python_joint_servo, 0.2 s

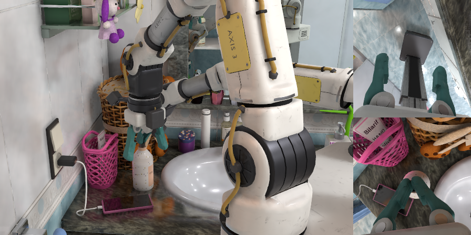R joints -11 82 -1 34 0 30 1, 725 -57 166, 55 9 -83, 17 -99 0, 0. L joints -4 10 0 122 0 48 4, 396 156 311, 0 0 -100, 0 -100 0, 72. Torso joints 828. Camera -305 639 703, 73 -59 -35, -63 -78 0
right.servo_j([-0.188, 1.431, -0.012, 0.591, -0.004, 0.528, 0.021])
right.gripper.move(0.000)
left.servo_j([-0.072, 0.174, -0.006, 2.128, 0.001, 0.840, 0.066])
left.gripper.move(0.072)
torso.move(0.828)

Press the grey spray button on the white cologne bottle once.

right.servo_j([-0.188, 1.422, -0.012, 0.599, -0.003, 0.541, 0.020])
right.gripper.move(0.001)
left.servo_j([-0.072, 0.175, -0.006, 2.124, 0.001, 0.844, 0.066])
